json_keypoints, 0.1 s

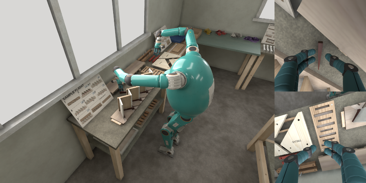R 451 -397 239, 0 0 -100, 19 98 0, 20, tips 0 -19 145, 12 18 147, -12 18 146. L 585 142 56, -10 -7 -99, 61 -79 -1, 25, tips 0 22 145, 12 -20 147, -12 -20 146. Base. Camera -183 1094 1064, 39 -65 -65, -86 -51 -1
{"right": {"points": [450.5, -396.5, 359.3, 446.9, -416.2, 239.4, 454.3, -377.2, 239.3], "thumb": [0.0, -18.8, 145.4], "index": [11.5, 18.1, 146.8], "middle": [-11.5, 17.8, 146.3]}, "left": {"points": [597.5, 150.2, 174.7, 598.8, 124.4, 55.3, 571.2, 160.1, 55.8], "thumb": [0.0, 21.8, 145.3], "index": [11.5, -20.4, 146.6], "middle": [-11.5, -20.2, 146.4]}, "base": [0.0, 0.0, 0.000]}

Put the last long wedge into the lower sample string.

{"right": {"points": [450.6, -396.3, 359.2, 447.0, -416.2, 239.2, 454.4, -376.8, 239.2], "thumb": [0.0, -19.1, 145.5], "index": [11.5, 18.2, 146.8], "middle": [-11.5, 17.9, 146.2]}, "left": {"points": [596.6, 149.6, 168.7, 598.0, 123.8, 49.3, 570.3, 159.7, 49.8], "thumb": [0.0, 21.9, 145.3], "index": [11.5, -20.5, 146.6], "middle": [-11.5, -20.1, 146.4]}}
